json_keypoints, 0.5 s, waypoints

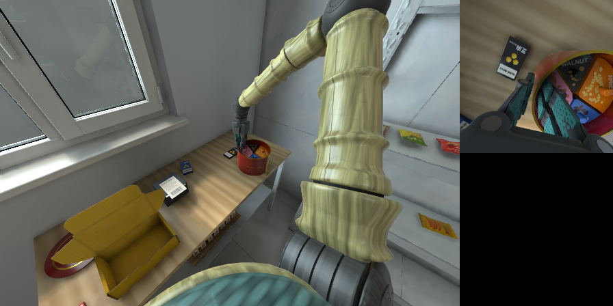R 657 -558 118, -4 -1 -100, -95 -32 4, 18. Base. Camera 118 -54 638, 62 -48 -62, -62 -79 0
{"arm": {"points": [661.4, -557.2, 237.5, 675.1, -552.3, 116.9, 638.9, -564.4, 118.4]}, "base": [0.0, 0.0, 0.000]}

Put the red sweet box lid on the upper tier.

{"arm": {"points": [662.0, -506.2, 317.5, 675.9, -498.0, 196.9, 640.3, -518.8, 198.4]}, "base": [0.6, 0.0, 0.000]}
